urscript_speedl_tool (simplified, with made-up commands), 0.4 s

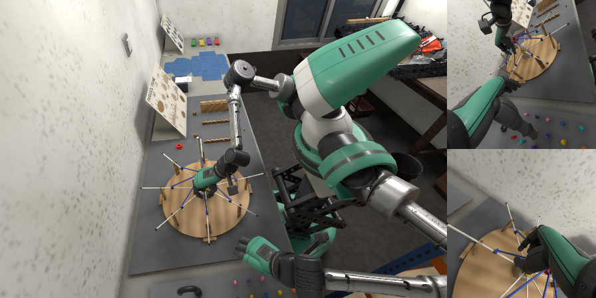R -83 675 403, -6 100 0, -100 -6 -3, 5, tips 15 32 124, 16 61 125, 7 43 74, -10 40 66, -22 39 59. L 90 650 181, 0 100 -1, 68 -1 -73, 96, tips 15 12 123, 21 -106 124, 4 -106 125, -12 -107 122, -28 -104 102. Base. Camera 826, -1 73 69, 100 2 0

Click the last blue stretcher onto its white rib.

right: speedl(in_tool([0.047, -0.036, -0.018, 0.17, 0.31, 0.81]), a=5)
right: rq_move(242)
right: set_thumb([0.000, 0.000, 0.000])
right: set_index([0.000, 0.000, 0.000])
right: set_middle([0.000, 0.000, 0.000])
right: set_ring([0.000, 0.000, 0.000])
right: set_little([0.000, 0.000, 0.000])
left: speedl(in_tool([0.000, 0.000, 0.000, 0.00, 0.00, 0.00]), a=5)
left: rq_move(0)
left: set_thumb([0.000, 0.000, 0.000])
left: set_index([0.000, 0.000, 0.000])
left: set_middle([0.000, 0.000, 0.000])
left: set_ring([0.000, 0.000, 0.000])
left: set_little([0.000, 0.000, 0.000])
set_base([0.000, 0.000, 0.000])
